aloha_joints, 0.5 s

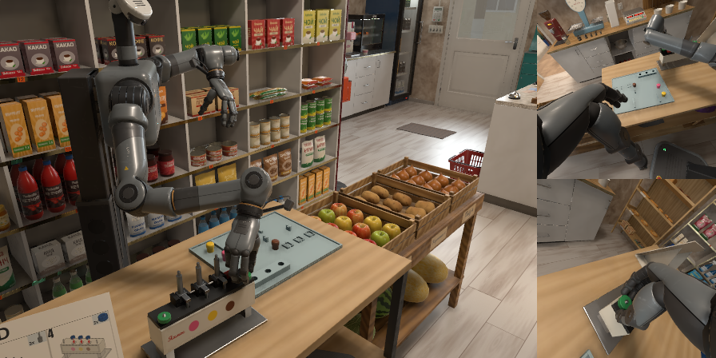R joints -3 41 17 93 3 -110 99, 355 -654 996, -1 -1 -100, -52 -85 1, 29, tips 16 24 123, 26 69 124, 6 69 124, -13 40 64. L joints 79 64 -59 127 -81 64 -136, 320 -35 1219, -37 -12 -92, -69 69 19, 96, tips 17 13 122, 29 -106 123, 6 -107 125, -18 -107 121. Torso joints 781. Base. Camera 263 -1511 1616, 15 90 -40, 99 -17 0
[1.384, 1.122, -1.024, 2.220, -1.414, 1.125, -2.367, 1.00, 0.017, 0.013, 0.122, 0.029, -0.106, 0.123, 0.006, -0.107, 0.125, -0.018, -0.107, 0.121, -0.050, 0.720, 0.295, 1.621, 0.054, -1.926, 1.732, 0.30, 0.016, 0.024, 0.123, 0.026, 0.069, 0.124, 0.006, 0.069, 0.124, -0.013, 0.040, 0.064, 0.781, 0.000, 0.000, 0.000]

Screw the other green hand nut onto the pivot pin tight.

[1.383, 1.121, -1.025, 2.217, -1.414, 1.125, -2.369, 1.00, 0.017, 0.013, 0.122, 0.029, -0.106, 0.123, 0.006, -0.107, 0.125, -0.018, -0.107, 0.121, -0.364, 0.770, 0.377, 1.864, 0.240, -1.474, 1.235, 0.30, 0.017, 0.024, 0.123, 0.026, 0.068, 0.124, 0.006, 0.069, 0.124, -0.013, 0.040, 0.066, 0.781, 0.000, 0.000, 0.000]
